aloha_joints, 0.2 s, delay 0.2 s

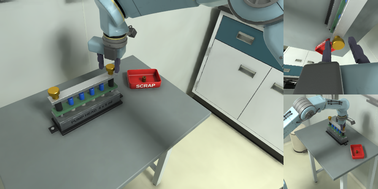R joints 7 55 23 65 -42 76 -128, 710 43 149, 0 0 -100, 84 54 0, 41. Torso joints 530. Camera 297 335 527, 50 -52 -69, -65 -75 8
[0.122, 0.952, 0.399, 1.127, -0.735, 1.330, -2.232, 0.58, 0.530]

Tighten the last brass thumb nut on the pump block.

[0.151, 0.979, 0.466, 1.091, -0.809, 1.366, -2.639, 0.30, 0.530]
